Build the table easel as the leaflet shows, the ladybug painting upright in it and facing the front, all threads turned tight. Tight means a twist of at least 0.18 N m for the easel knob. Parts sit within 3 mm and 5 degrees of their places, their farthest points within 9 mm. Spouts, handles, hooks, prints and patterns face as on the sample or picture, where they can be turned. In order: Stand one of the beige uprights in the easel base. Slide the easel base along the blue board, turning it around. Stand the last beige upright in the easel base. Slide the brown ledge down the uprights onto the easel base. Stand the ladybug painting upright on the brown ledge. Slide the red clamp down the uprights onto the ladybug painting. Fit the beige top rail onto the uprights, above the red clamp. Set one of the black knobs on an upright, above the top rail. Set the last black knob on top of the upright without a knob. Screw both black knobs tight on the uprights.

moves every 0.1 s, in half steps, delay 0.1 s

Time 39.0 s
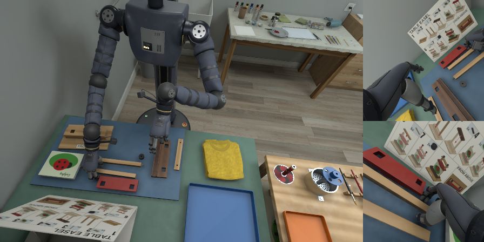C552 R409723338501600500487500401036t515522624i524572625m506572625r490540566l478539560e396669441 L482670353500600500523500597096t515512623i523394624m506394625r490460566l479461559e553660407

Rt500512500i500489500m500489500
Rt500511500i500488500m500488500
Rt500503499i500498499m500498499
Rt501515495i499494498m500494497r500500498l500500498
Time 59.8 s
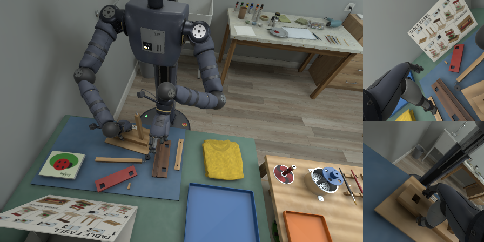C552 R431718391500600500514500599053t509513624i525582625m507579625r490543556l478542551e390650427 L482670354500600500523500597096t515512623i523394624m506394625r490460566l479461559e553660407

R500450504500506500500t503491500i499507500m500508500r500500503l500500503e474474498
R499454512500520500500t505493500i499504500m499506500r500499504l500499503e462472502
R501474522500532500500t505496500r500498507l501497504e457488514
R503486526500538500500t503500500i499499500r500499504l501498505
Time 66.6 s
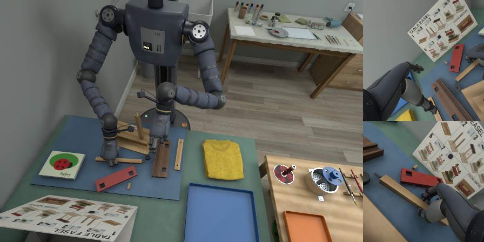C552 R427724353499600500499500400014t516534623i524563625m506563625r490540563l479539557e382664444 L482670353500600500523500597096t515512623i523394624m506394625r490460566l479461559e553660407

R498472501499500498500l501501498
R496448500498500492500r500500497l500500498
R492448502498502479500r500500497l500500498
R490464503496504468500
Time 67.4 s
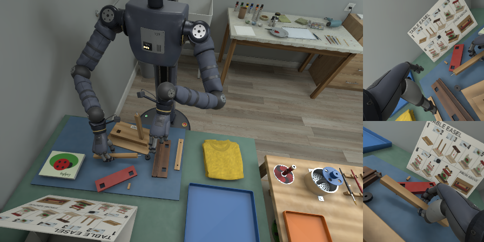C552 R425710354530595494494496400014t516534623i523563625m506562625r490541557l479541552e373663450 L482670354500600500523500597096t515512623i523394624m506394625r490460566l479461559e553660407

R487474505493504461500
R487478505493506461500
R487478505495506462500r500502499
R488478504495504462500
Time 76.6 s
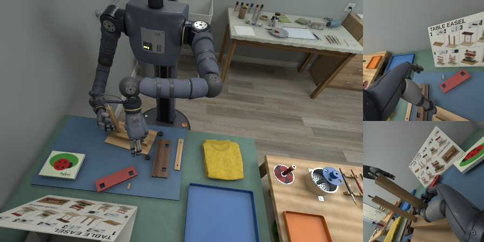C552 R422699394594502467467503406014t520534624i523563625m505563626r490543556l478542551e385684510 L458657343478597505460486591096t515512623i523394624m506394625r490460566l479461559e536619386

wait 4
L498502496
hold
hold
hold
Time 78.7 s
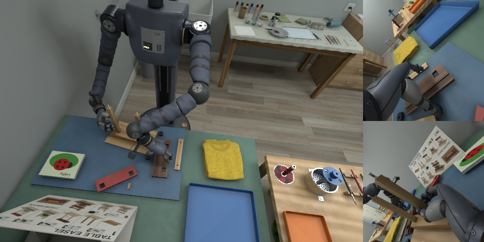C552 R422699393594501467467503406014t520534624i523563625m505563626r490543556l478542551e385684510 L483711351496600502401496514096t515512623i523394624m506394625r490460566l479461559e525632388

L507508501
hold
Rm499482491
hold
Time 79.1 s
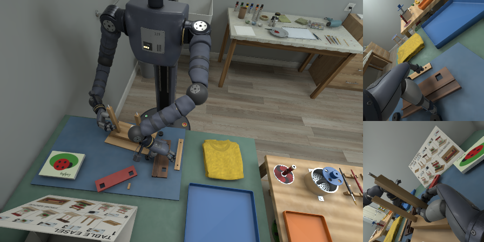C552 R422699394594502467467503406014t520534624i522563625m508563625r490543556l478542551e385684510 L486713351500600500400500506096t515512623i523394624m506394625r490460566l479461559e524634389

Rt497523491i499489496m499489495
R499510503t499504499i500498499m499498499
Rt500499500i500501500m499501500
Rt500498500i500502500m499502500
R487504505t500497500i499503500m499503500
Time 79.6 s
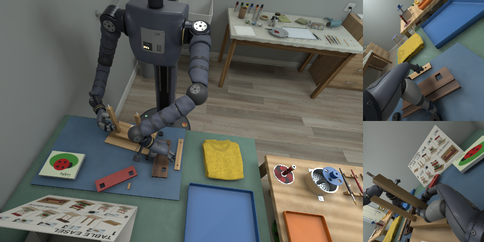C552 R422700394594502467467504406018t520532624i523565625m508565626r490543556l478542551e385684510 L486713351500600500400500506096t515512623i523394624m506394625r490460566l479461559e524634389

R457500516t499493500i500506500m499505500r500499501l500499501
R442498515499496503500t497484500i500514500m499513499r500497503l500500503
R459496495499482507500t496485500i501513500r500498506l500499503e454482470
R481494474498470513500i501508500r500499504l501499506e444480437
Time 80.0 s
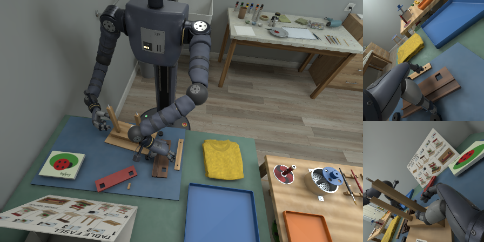C552 R414701396595504469469504405038t519521625i523575625m507574625r490541558l478541553e382682512 L486713351500600500400500506096t515512623i523394624m506394625r490460566l479461559e524634389

R486494466500468516500t498496500r500500503e448480428
R488496470501468520500r500500502l500500503e455478429
R486498474502470521500t499499500r500500502l500500502e460474430
R483500477501470522500r500500502
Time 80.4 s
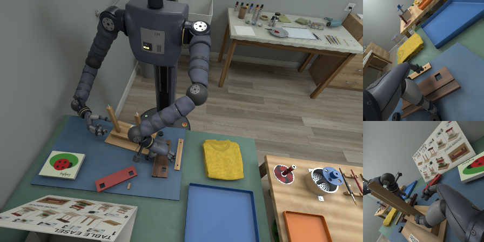C552 R411700390599516493492501400050t516514624i523579625m507579625r490540562l478540558e372678497 L486714351500600501400500506096t515512623i523394624m506394625r490460566l479461559e524634389

R481504478502472524500r500500502
R481504476505474527500r500500502l501499501
R479506477506476528500r500500502
R479508477506476528500
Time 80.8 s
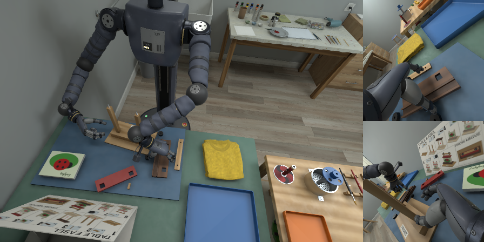C552 R407701386594533513512505401050t515514624i523579625m507579625r490540565l479539559e365672483 L486713351500600500400500506096t515512623i523394624m506394625r490460566l479461559e524634389

R477508478506478528500
R476508477505480531500
R475508475506484533500
R477506474506486533500
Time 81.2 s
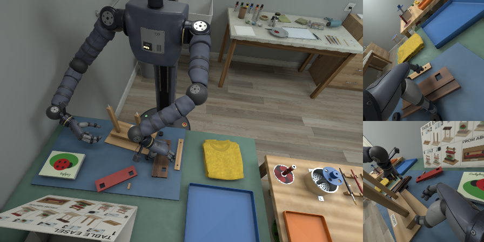C552 R400704381579553530526515405050t515514624i523579625m507579625r490540566l479539560e362664467 L486713351500600500400500506096t515512623i523394624m506394625r490460566l479461559e524634389

R475506475507486535500
R474504473507488535500
R472500470507492535500
R472498470508494536500
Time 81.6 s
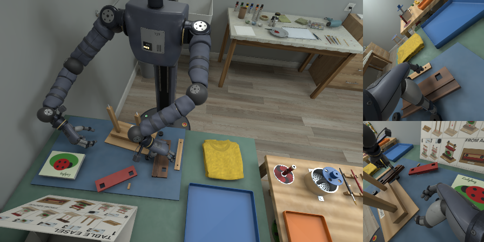C552 R395706377563567539530526408050t515514624i523579625m507579625r490540566l479539560e362659459 L486713351500600500400500506096t515512623i523394624m506394625r490460566l479461559e524634389

R470494470508496536500
R470492470508496536500
R470486470506498537500
R469482471506502537500
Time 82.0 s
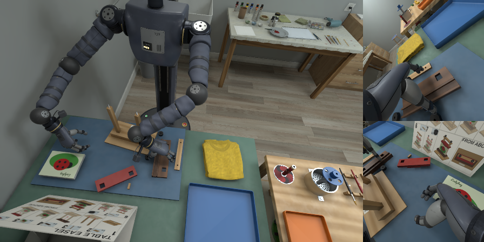C552 R386705370539580546522540411050t515514624i523579625m507579625r490540566l479539560e363650448 L486713351500600501400500506096t515512623i523394624m506394625r490460566l479461559e524634389

R468476470506504536500
R467470472506504536500
R465466473506506536500
R466462475504510537500
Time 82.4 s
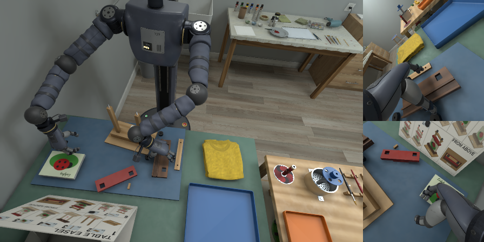C552 R379700365521585548509548413050t515514624i523579625m507579625r490540566l479539560e364644442 L486713351500600501400500506096t515512623i523394624m506394625r490460566l479461559e524634389

R467456477504510537500e503458476
R471458484504508529500
R484476491501506515500
hold
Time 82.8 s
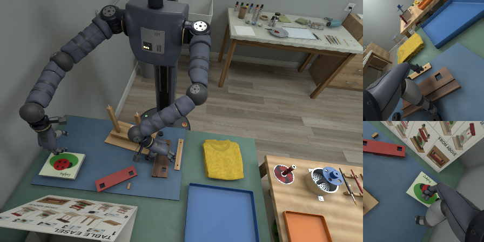C552 R372691360505586550492550414050t515514624i523579625m507579625r490540566l479539560e365636437 L486714351500600501400500506096t515512623i523394624m506394625r490460566l479461559e524634389

hold
hold
L501524502i500503501
L503546501498500501500t500490503i500508503m500505501r500500499l500499499
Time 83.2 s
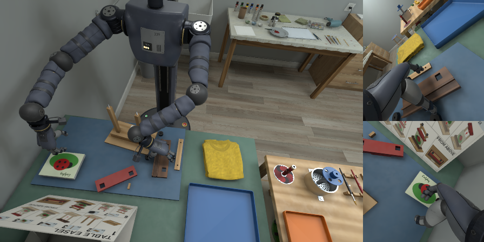C552 R372692360505587550491550414050t515514624i523579625m507579625r490540566l479539560e365636437 L486714351500600500400500506096t515512623i523394624m506394625r490460566l479461559e524634389

L503550501t500497501i501504501m500503500l500499500
L500540500t500490502i500506501m500505500
L500522500t500478503i500510501m500512500r500500497l500500498
L500508500t500497501i500495499m500501500r500500501l500500501
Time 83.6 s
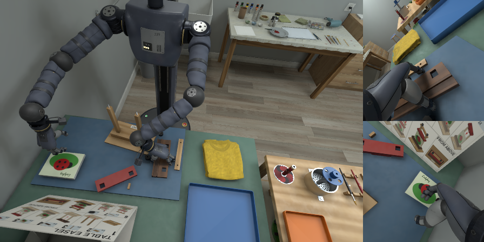C552 R372692360505587550491550414050t515514624i523579625m507579625r490540566l479539560e365636437 L486724351500600500400500506087t515504625i523405627m506399625r490460566l479460559e521639391

Lt500507499r500500501
Lt500511498i501491497m501494500
R500500500 Lt500503499i501496498m500504500
Lt500491500i500507499m500511500
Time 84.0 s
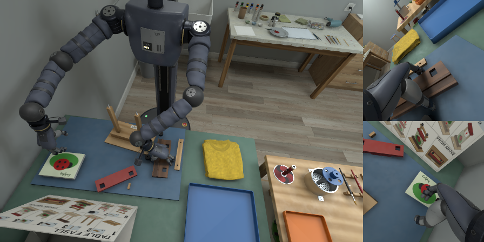C552 R372692360505587550491550414050t515514624i523579625m507579625r490540566l479539560e365636437 L486724351500600500400500506092t515508624i524401626m506401626r490460566l479461560e521640391

hold
Lt500492499m500505500
Lt500505499i500503499
Lt500491501i500503501m500508499r500500499l500500499
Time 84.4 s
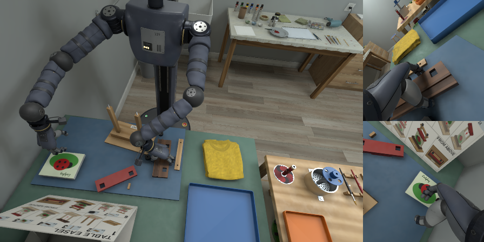C552 R372691360505587550491550414050t515514624i523579625m507579625r490540566l479539560e365636437 L486724351500600500400500506076t515499625i523407625m506407625r490460566l479461560e521640391

Lt501473501i499510502m500515499r500500497l500500497
Lt502459497i499516501m500520497l501500497
L500494500500500500500t502462496i499517500m500520497r500500497
L500466500i499519499m500522496r500500497l501499498
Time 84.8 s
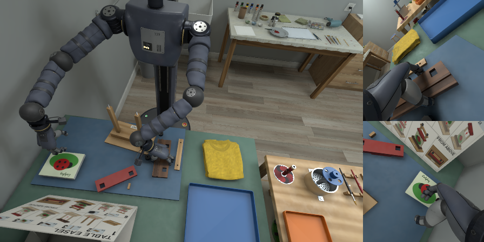C552 R372691360505587550491550414050t515514624i523579625m507579625r490540566l479539560e365636437 L486724351500600500400500506072t516496626i523409626m506409625r490460563l479460557e521640391

L499434498500504500500l501500498e524460485
L488418499500518500500t501463495r500500497l500500498e522446481
L478418501500530500500r500500497l500500498e517446484
L469422501500536500500e511448487
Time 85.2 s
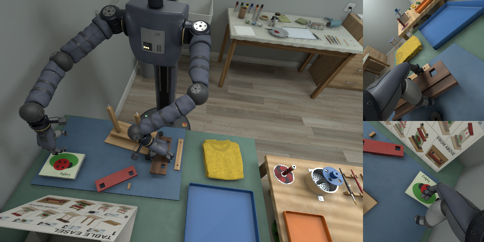C552 R372691360505587550491550414050t515514624i523579625m507579625r490540566l479539560e365636437 L484710351500600500401500515072t516496626i523410626m506410625r490460560l479460555e524633388

L464426501500536500500r500499497l500499498
L460428501502536499500
L458428502502536499500
L455428506500538500500r500499499l500499498
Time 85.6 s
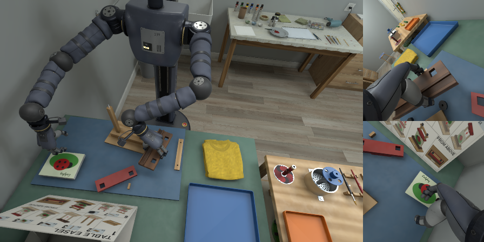C552 R372692360505587550491550414050t515514624i523579625m507579625r490540566l479539560e365636437 L475693351500600500410500544072t515496625i523410626m506410625r490459557l478459552e525620386

L454428507500538500500
L455430508500536500500e492452498
L455432508500536500500r499499499e493450499
L454432511500536500500e494454501
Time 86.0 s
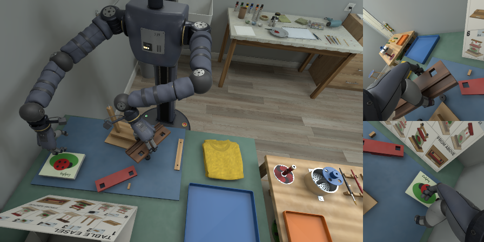C552 R372692360505587550491550414050t515514624i523579625m507579625r490540566l479539560e365636437 L467680353500600499424500564072t515496625i523410626m506410625r490459557l478458551e524613385

L453432514501536502500e489460501
L453434518503536501500e490460503
L451434519500536500500
L451438524500536500500
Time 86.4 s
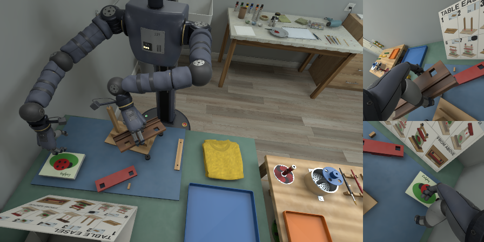C552 R372692360505587550491550414050t515514624i523579625m507579625r490540566l479539560e365636437 L455664357500600500447500584072t515496625i523410626m506410625r490458556l478458551e521602386

L452438528500536500500
L453442535500538500500
L451446540500538500500
L454456550500536500500e486468508
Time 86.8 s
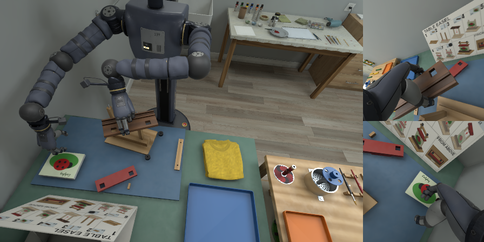C552 R372692360505587550491550414050t515514624i523579625m507579625r490540566l479539560e365636437 L446653363500600500469500595072t515496625i523410626m506410625r490458556l478458551e519597387

L456464558500536500500
L462478568500536500500
L470490575501536502500
L483506577501536502500
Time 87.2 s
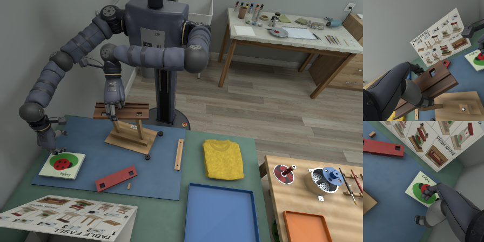C552 R372692360505587550491550414050t515514624i523579625m507579625r490540566l479539560e365636437 L437646376500600500495500600072t515496625i523410626m506410625r490458556l478458551e516591388

L491518575500536500500
L496526568502536499500e504506498
L499526557502534499500e510504497
L502516533500522500500
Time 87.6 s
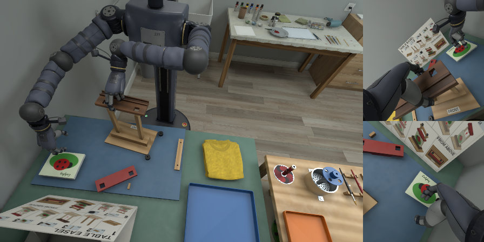C552 R372691360505587550491550414050t515514624i523579625m507579625r490540566l479539560e365636437 L435651391500600500522500598072t515496625i523410626m506410625r490458556l478458551e516592388

hold
hold
hold
hold
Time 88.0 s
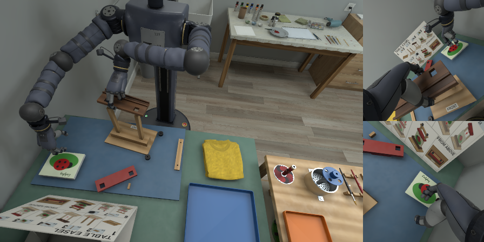C552 R372692360505587550491550414050t515514624i523579625m507579625r490540566l479539560e365636437 L435652394499600500528500596072t515496625i523410626m506410625r490458556l478458551e518593388

hold
L503498501
L504498503
hold
hold
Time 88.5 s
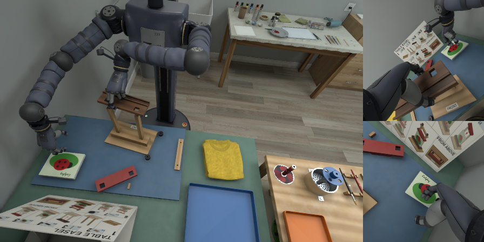C552 R372692360505587550491550414050t515514624i523579625m507579625r490540566l479539560e365636437 L436652394499600500528500596072t515496625i523410626m506410625r490458556l478458551e518593388

hold
L496512502500500496500
L494528501500500491500
L492536502500500491500
L492532502498498492500
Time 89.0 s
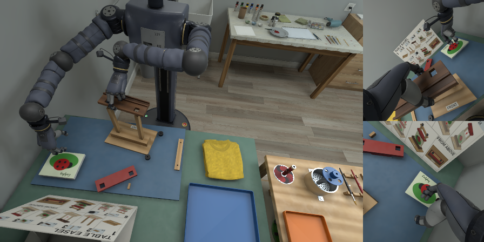C552 R372691360505587550491550414050t515514624i523579625m507579625r490540566l479539560e365636437 L435655394502600500528499596072t515496625i523410626m506410625r490458556l478458551e515594388

L495520503
hold
hold
hold
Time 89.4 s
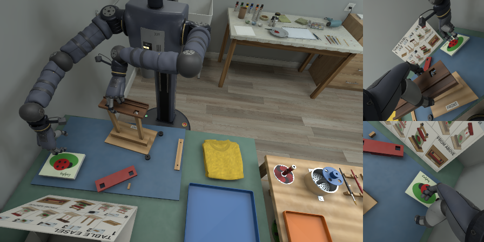C552 R372692360505587550491550414050t515514624i523579625m507579625r490540566l479539560e365636437 L434660394506600499527499596072t515496625i523410626m506410625r490458556l478458551e512596388

L502498499
L504498498
hold
hold
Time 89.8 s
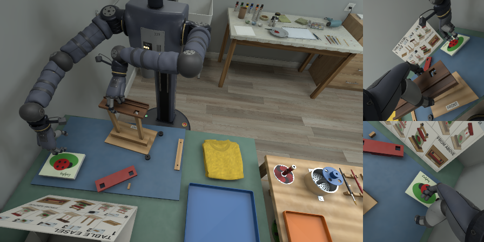C552 R372692360505587550491550414050t515514624i523579625m507579625r490540566l479539560e365636437 L435659394506600499527499596072t515496625i523410626m506410625r490458556l478458551e512596388

L501500502
hold
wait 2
L496498502499500494500
L495498503496500488500
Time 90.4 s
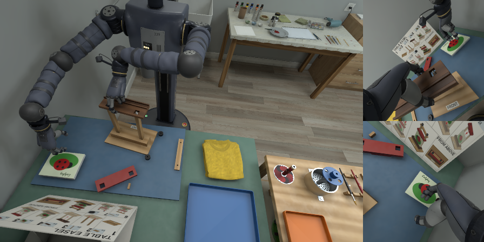C552 R372692360505587550491550414050t515514624i523579625m507579625r490540566l479539560e365636437 L435660394506600499527499596072t515496625i523410626m506410625r490458556l478458551e512596388

hold
L498502501
L500504500
L502506499
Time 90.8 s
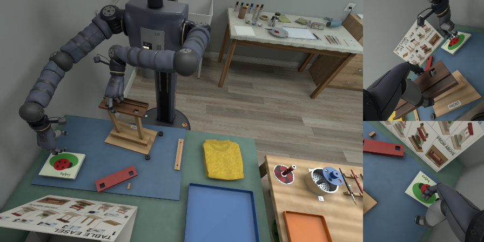C552 R372692360505587550491550414050t515514624i523579625m507579625r490540566l479539560e365636437 L434660395511599497527499596072t515496625i523410626m506410625r490458556l478458551e509596389

L500506500
L501504502
L503502501t500463495i500517500m499521497r500499500
hold
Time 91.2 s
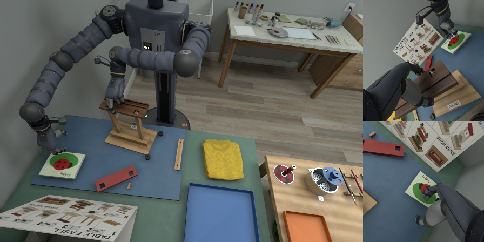C552 R372692360505587550491550414050t515514624i523579625m507579625r490540566l479539560e365636437 L434661395511599498527499596072t515496625i523410626m506410625r490458556l478458551e509596388

hold
L503500501
L503502501
L500504500
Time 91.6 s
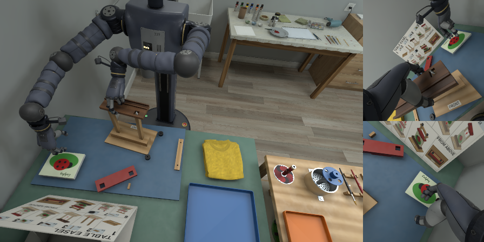C552 R372692360505587550491550414050t515514624i523579625m507579625r490540566l479539560e365636437 L435661394511599498527499596072t514496625i524410626m506410625r490457556l478458551e509597388

L500506500502500504500
L501506502504500507500
L503504501504500507500
Lt502463496i498517500
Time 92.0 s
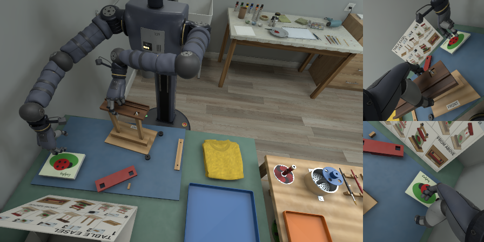C552 R372692360505587550491550414050t515514624i523579625m507579625r490540566l479539560e365636437 L434663394508600499527499596072t514496625i524410626m506410625r490457556l478458551e511598388

hold
hold
L498530501e496506500
L500562500
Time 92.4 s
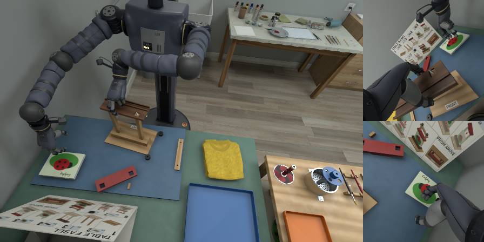C552 R372692360505587550491550414050t515514624i523579625m507579625r490540566l479539560e365636437 L435663395507600500527498596072t514497625i523410626m506410625r490457556l478458551e512599388

L501582502497500499500
L501588502
L501594502
L501594502e484552504
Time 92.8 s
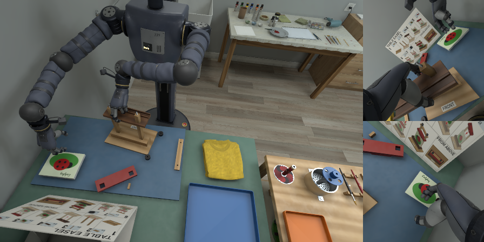C552 R372692360505587550491550414050t515514624i523579625m507579625r490540566l479539560e365636437 L435679395507600499527499596072t514497625i523410626m506410625r490457556l478458551e509607387

L501592502
L501590502t503463496
L501584502
L501572502e499566512
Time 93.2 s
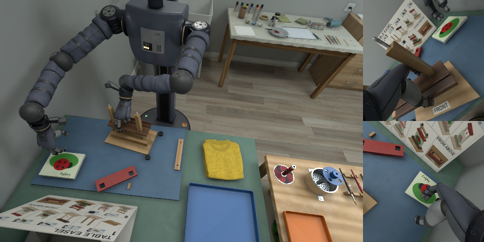C552 R372692360505587550491550414050t515514624i523579625m507579625r490540566l479539560e365636437 L435699395507600499527499596072t514496625i523410626m506410625r490457556l478458551e506619389

L501554502e506558511
L503536501e502534508
L501516502
L501504502
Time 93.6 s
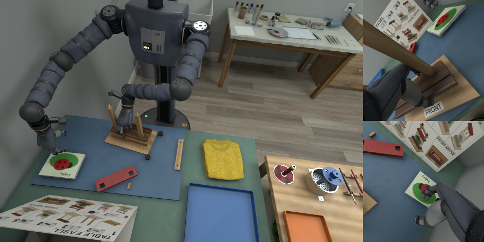C552 R372692360505587550491550414050t515514624i523579625m507579625r490540566l479539560e365636437 L435712395507600498528500596072t515496625i523410626m506410625r490457556l478458551e506630391

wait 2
Lt501481500i500509500m500511499
L501500502t500499500i500500501m500501500
Lt500501500i500498500m500499500
Lt500503500i500497500m500497500
Lt500503500i500497500m500497500
L502494499t500506500i500495500m500492500r500501502l500501501
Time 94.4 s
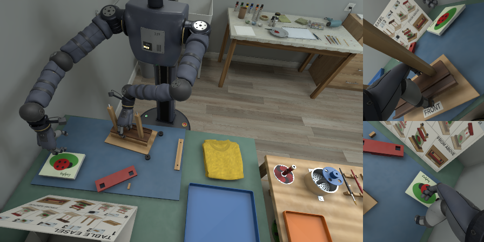C552 R372692360505587550491550414050t515514624i523579625m507579625r490540566l479539560e365636437 L435712395507600498528500596077t514499625i524407626m506407625r490457556l478458551e506630391

L503468501i500494500m500493500r500503503l501503503
L506438499t501504499i500495499r500502506l501502505
L519416501t501502499i500498499m500499500r500501504e523446483
L530404504r500500503l500500502e529434482
